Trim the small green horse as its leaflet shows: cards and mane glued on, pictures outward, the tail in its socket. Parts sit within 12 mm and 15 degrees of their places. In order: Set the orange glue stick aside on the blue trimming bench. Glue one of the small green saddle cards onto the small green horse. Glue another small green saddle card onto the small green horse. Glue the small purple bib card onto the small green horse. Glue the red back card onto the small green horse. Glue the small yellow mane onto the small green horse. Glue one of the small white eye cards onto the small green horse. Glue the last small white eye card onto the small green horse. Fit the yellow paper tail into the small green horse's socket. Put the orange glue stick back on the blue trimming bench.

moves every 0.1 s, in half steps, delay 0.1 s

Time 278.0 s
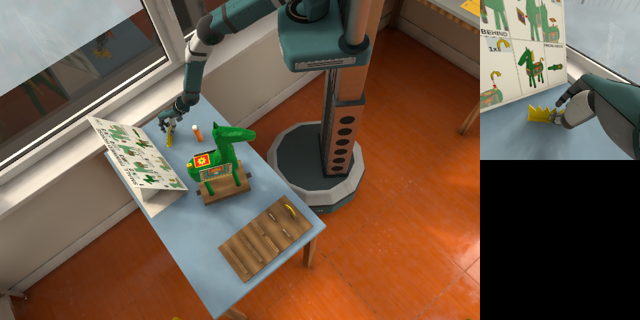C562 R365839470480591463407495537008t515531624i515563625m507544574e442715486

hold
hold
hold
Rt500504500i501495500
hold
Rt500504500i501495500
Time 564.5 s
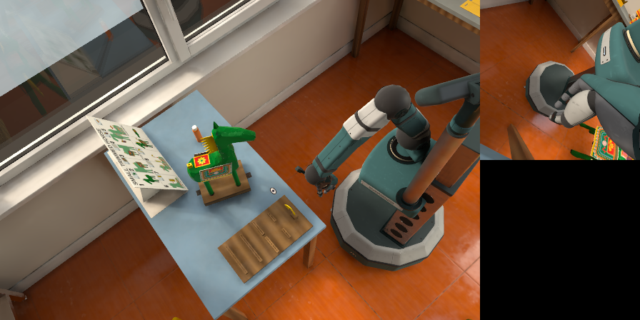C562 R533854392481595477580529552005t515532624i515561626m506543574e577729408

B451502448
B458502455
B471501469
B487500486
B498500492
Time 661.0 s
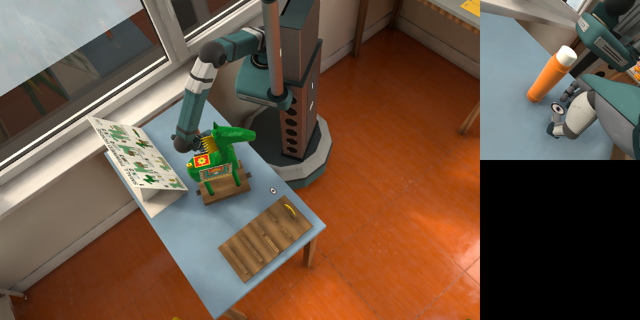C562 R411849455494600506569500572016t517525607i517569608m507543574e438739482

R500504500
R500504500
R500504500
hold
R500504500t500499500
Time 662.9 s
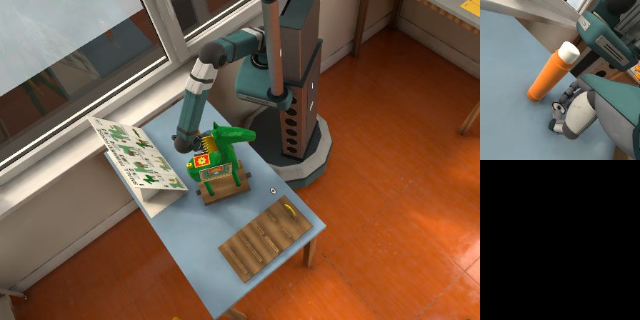C562 R412850455494600506569500572008t517531606i518564607m507543568e438739482

Rm500501498
Rm500501498
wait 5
R498502502
R498500502
R500496500
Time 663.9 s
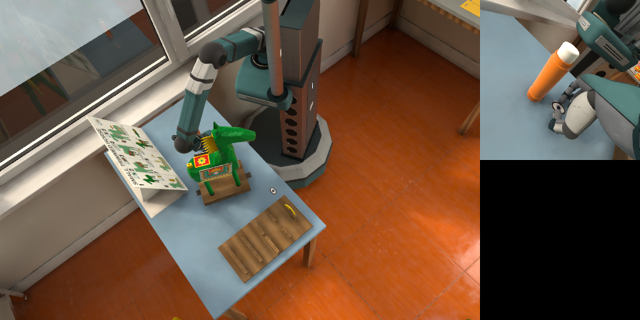C562 R412850455494600506569500572008t517531606i518563607m507544564e438739482

R500494500t500503499i500497499
R500492500i500498499m500500501
R500492502m500500502
Rm500500503
R500498500t500502499
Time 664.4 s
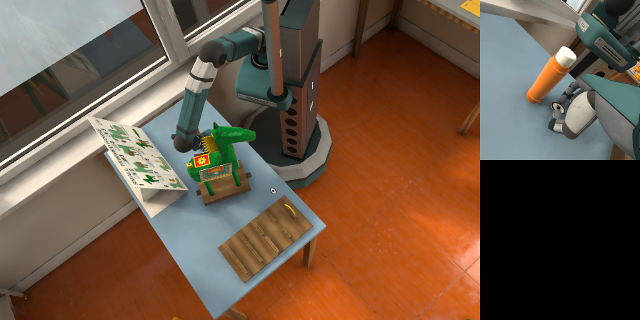C562 R411848455494600506569500572008t517531606i518563608m507544565e438738482

hold
hold
hold
R500488500
R500474500
R500460500
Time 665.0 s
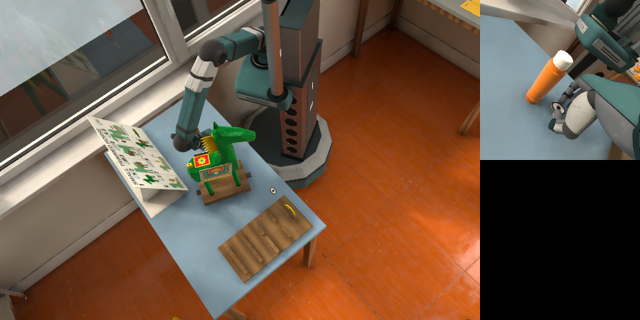C562 R411846455494600506569500572008t517531606i518563608m507544567e438737483

R500450500
R500438500
R500428502
R500422502
R498424502
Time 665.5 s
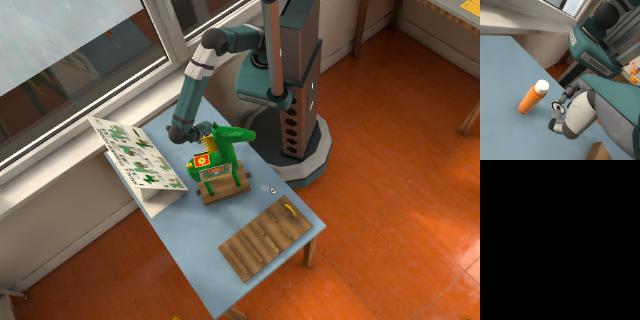C562 R411830455494600506569500572008t517531606i518563608m507544567e442729487

R487430509500504500500
R475440515500508500500t500503499i500497499
R460468526500512500500
R451496532502516500500t500504499m500500499
R461518528502514500500m500500498
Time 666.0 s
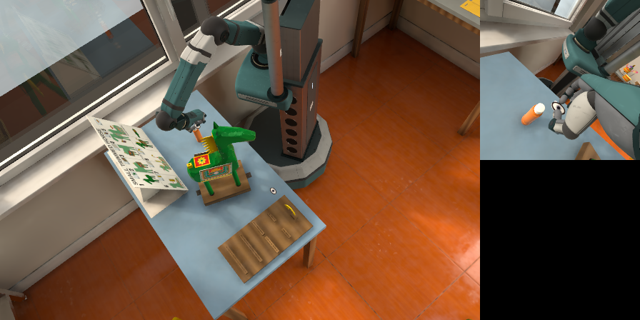C562 R406815459494600506573501568008t517531606i518563608m507544567e442723494

R475528517500508500500t500503499m500500499
R489526508500504500500
R496522503m500500501
R500512500500502502500
Rm500500501
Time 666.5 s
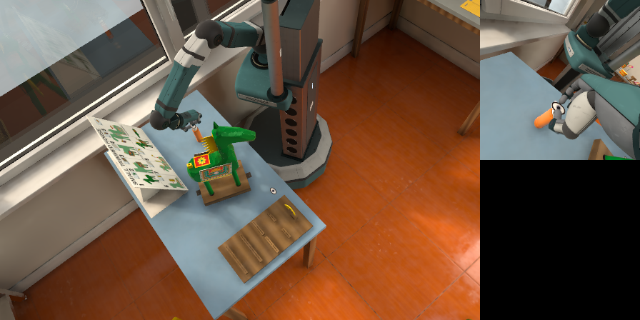C562 R399822464495600507578500563008t517531607i518563608m507544567e437726495

R502500500
hold
R500500500
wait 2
R500502502
hold
R500502502
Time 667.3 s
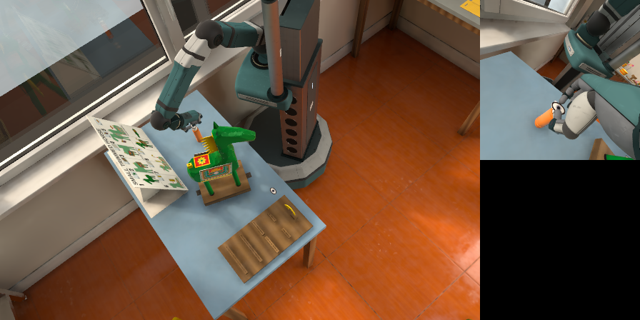C562 R400822464494600507578500562008t517531607i518563608m507544567e437726495

R500502500
R500502500
hold
hold
hold
hold
hold
hold
hold
R500502500
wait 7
Rt500504498m500500499
Ri501496498
Rm500500498
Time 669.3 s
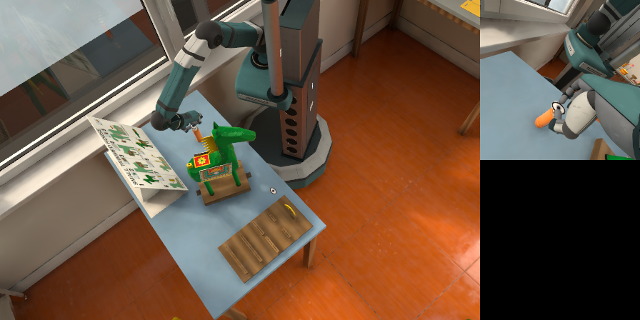C562 R400823464494600507578500562008t517531607i518563608m507544567e437727494

Rt500503499i500497499m500500499
Rm500500501
Ri500498499
R500498500
hold
R499496504
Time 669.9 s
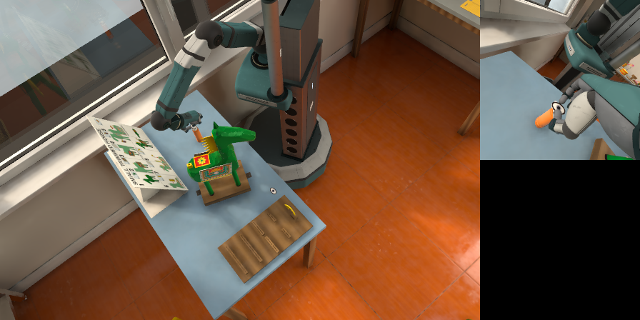C562 R400823464494600507578500562008t517531606i518563608m507544567e437727495

R498494509
R498496509500502500500
R500500508
hold
R500502502
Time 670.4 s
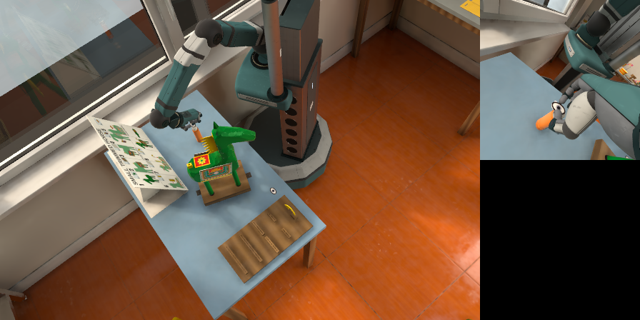C562 R399822465494600507579500561008t517531607i518563608m507544567e437726496

R500504500
hold
hold
R500500500
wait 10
R500498500
R498496498
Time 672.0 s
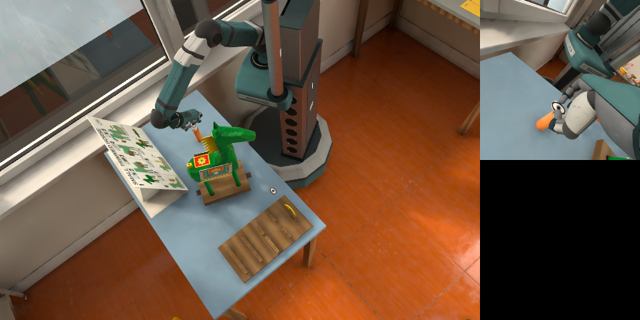C562 R399823466494600507579500561008t517531607i518563608m507544567e437726496

R495494497
R493498495
R493500495
R495502497
hold
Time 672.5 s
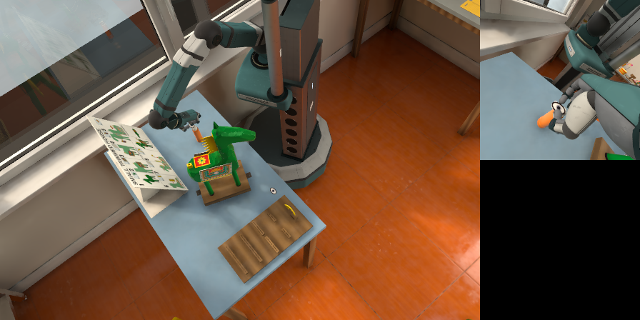C562 R398822464494600507579500561008t517531607i518563608m507544567e436727495

R500504500
hold
hold
R500500502
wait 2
R500502500
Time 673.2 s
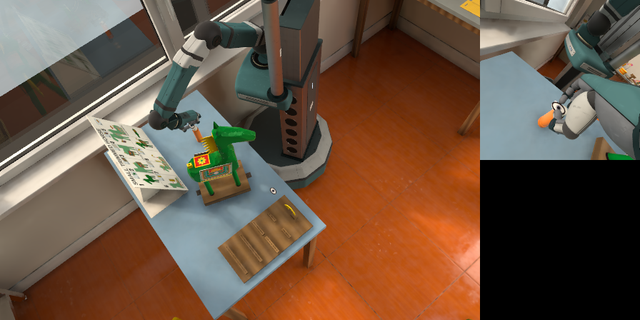C562 R398823464494600507579500561008t517531607i518563608m507544567e436727495

hold
R500500500
hold
hold
hold
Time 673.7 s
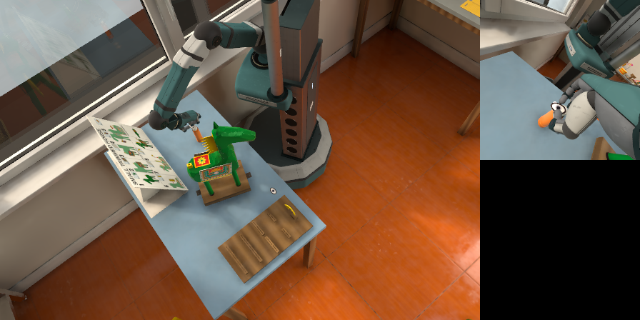C562 R398823464494600507579500561008t517531606i518563608m507544567e436727495

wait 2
R500498502
R500496502
R500496500
R500496500
R500496500
R500494500
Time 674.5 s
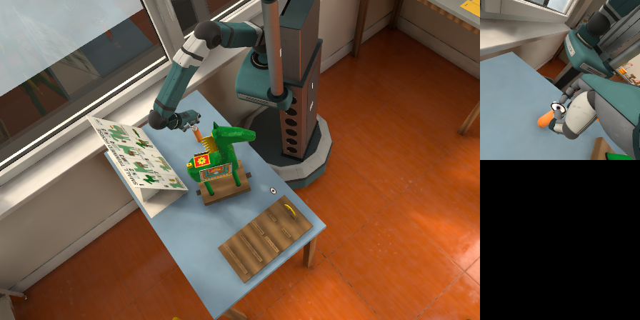C562 R398822464494600507579500561008t517531606i518563608m507544567e436727495

R500494500
R500494500
R500494500
hold
R500498502
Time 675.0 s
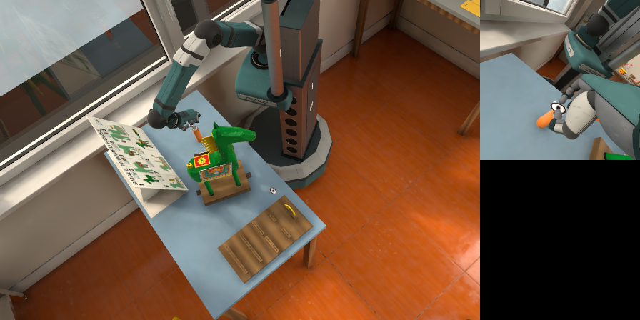C562 R398821464494600507579500561008t517531606i518563608m507544567e436727495

hold
hold
hold
R500486500
R500472500
R500458500
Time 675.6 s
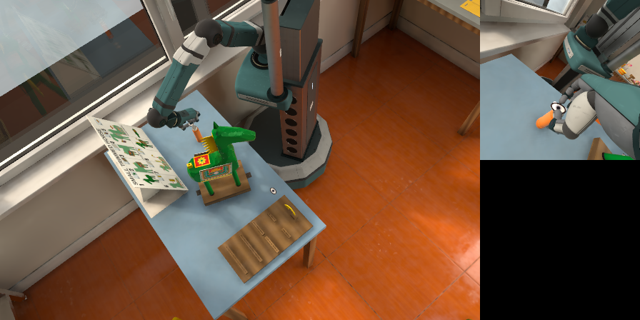C562 R398818464494600507579500561008t517531606i518563608m507544567e437726496

R500450500502502502500
R504450497504510509500
R507458493506520519500
R509470492507526523500
R509482492505528525500
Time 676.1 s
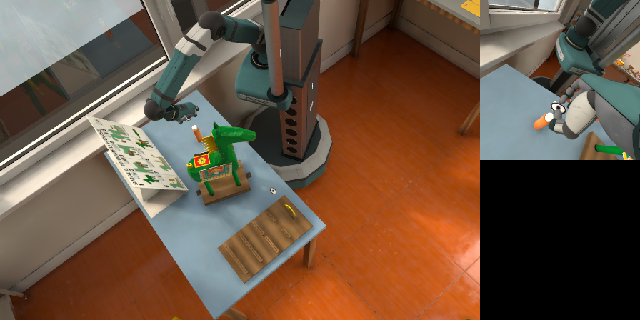C562 R398806463486598511585506553008t517531606i518563608m507544567e441721499

R509488492505530525500
R511490492505530524500
R511492492503530524500
R511494494500530522500
R513492493500532522500
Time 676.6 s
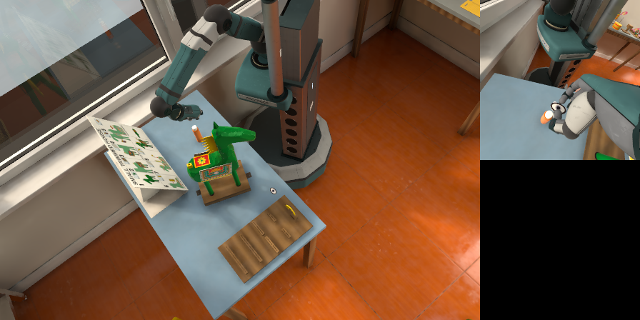C562 R400803461469593521592524530008t517531606i518563608m507544567e446717500

R513492491500532520500
R511492492500532520500
R511494494500534518500
R511492494498534519500
R511492492496534519500
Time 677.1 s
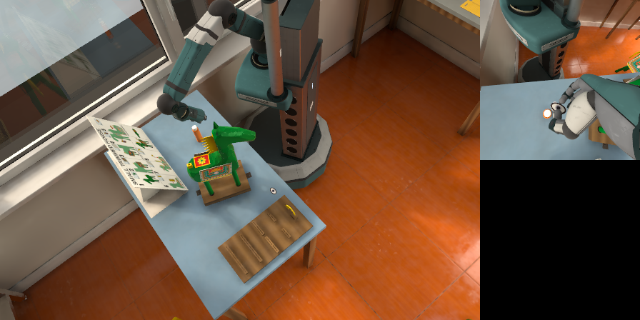C562 R404801459459585534590544499008t517531606i518563608m507544567e451713503

R511492494495534517500
R511492492497534515500
R511492492497534515500
R511492492495536515500
R509492492493536514500
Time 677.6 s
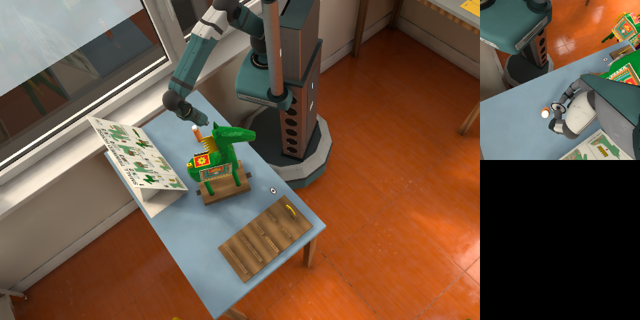C562 R407799457459579545576557469008t517531606i518563608m507544567e455710505

R509492492493536514500
R510490490492536512500
R510490490492536512500
R510492490492536510500
R511492492492534510500
